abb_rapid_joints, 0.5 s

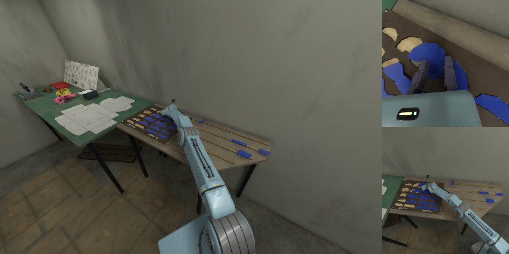R joints 9 78 16 24 -44 28 -157, 940 -116 38, 80 -19 -56, -27 -96 -7, 33. Torso joints 419. Head -26 38. Camera 17 147 620, 71 -35 -62, -44 -90 0
MoveAbsJ [9.2,78.3,15.6,24.4,-43.8,28.4,-157.3], vmax, fine, tool0;
g_MoveTo 33.4;
Set_torso [419.2];
Set_head [-26.1,38.0];

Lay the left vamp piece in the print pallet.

MoveAbsJ [9.1,78.1,14.6,25.7,-44.1,26.6,-155.2], vmax, fine, tool0;
g_MoveTo 48.4;
